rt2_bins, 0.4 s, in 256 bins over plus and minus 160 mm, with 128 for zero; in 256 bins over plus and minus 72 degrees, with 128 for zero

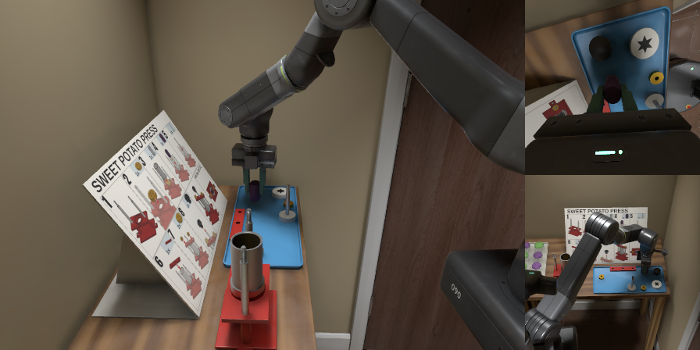R 492 -497 56, 0 0 -100, -98 22 0, 29. Base. Camera 511 359 498, -4 -90 -43, -100 5 0

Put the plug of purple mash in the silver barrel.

0 132 187 168 128 128 129 192 128 128 128
